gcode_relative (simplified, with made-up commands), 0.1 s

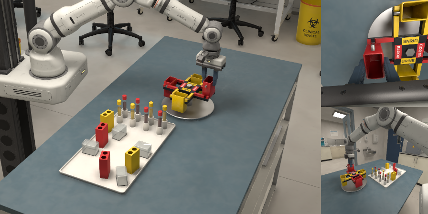R 749 57 154, 1 5 -100, -97 26 0, 35. Base. Camera 920 -1674 1093, -18 83 -53, 97 23 3

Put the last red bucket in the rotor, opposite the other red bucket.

G91 G1 X0.1 Y0.6 Z-11.5 A-0.8 B0.2 C0.0 S0.0
